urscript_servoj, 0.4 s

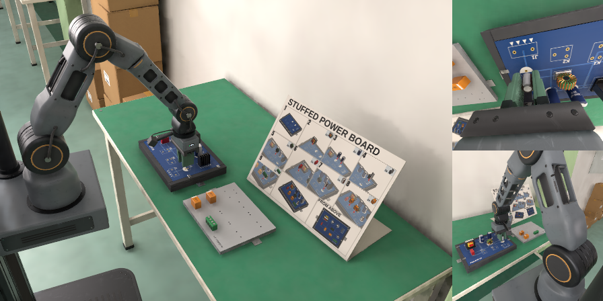R joints -6 26 118 0 35 -2, 455 41 865, 1 0 -100, -14 99 0, 19. Torso joints 478. Base. Camera 133 -1048 1703, 32 75 -58, 92 -38 1
servoj([-0.1029, 0.4601, 2.0649, -0.0004, 0.6054, -0.0356])
rq_move(204)
set_torso([0.478])
set_base([0.000, 0.000, 0.0000])

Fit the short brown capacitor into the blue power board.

servoj([-0.0974, 0.4731, 2.0651, -0.0005, 0.5920, -0.0318])
rq_move(255)
